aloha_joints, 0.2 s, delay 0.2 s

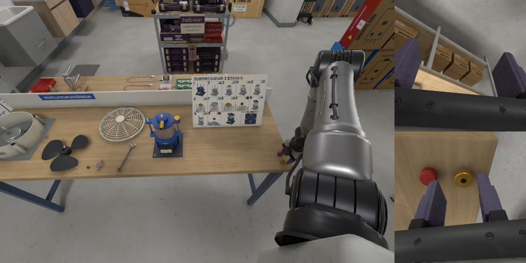R joints -24 99 -79 97 -97 -12 146, -14 -650 51, -1 0 -100, -68 73 1, 42. L joints 125 30 -110 76 -60 95 9, 580 193 589, 1 -2 -100, -56 -83 1, 94. Torso joints 461. Base. Head -62 52. Camera 195 -66 804, 29 -54 -79, -88 -47 0
[2.188, 0.521, -1.911, 1.326, -1.050, 1.665, 0.156, 1.00, -0.414, 1.724, -1.372, 1.691, -1.685, -0.213, 2.543, 0.45, 0.461, 0.000, 0.000, 0.000, -1.086, 0.912]

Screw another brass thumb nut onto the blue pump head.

[2.188, 0.521, -1.911, 1.326, -1.050, 1.666, 0.156, 1.00, -0.394, 1.709, -1.381, 1.687, -1.642, -0.199, 2.211, 0.45, 0.461, 0.000, 0.000, 0.000, -1.086, 0.912]
